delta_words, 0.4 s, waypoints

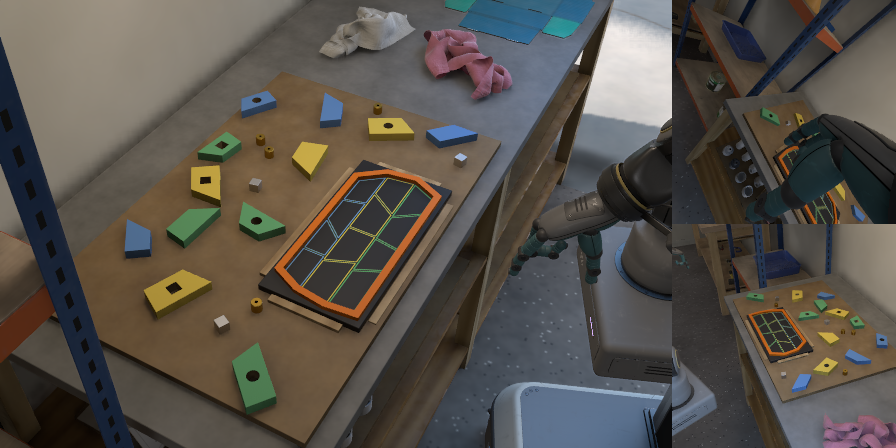R 257 652 608, 0 100 0, -99 0 13, 52, tips 13 -5 104, 13 83 105, 5 37 63. Base. Camera 1798, 1 69 73, 100 -1 0

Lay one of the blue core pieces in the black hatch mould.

R left 19 down 48 away 57 cw 8 close 19t500515500i500484500m500500498
